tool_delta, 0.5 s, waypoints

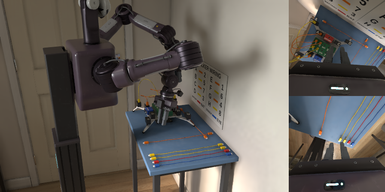R 74 638 1200, -18 97 -17, 67 0 -74, 19. L 182 521 1489, 19 97 16, 62 0 -78, 19. Base. Camera 789, -1 38 92, 100 2 0

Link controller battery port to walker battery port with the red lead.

R492507543509466521503 L503513501498503506500 B500500500
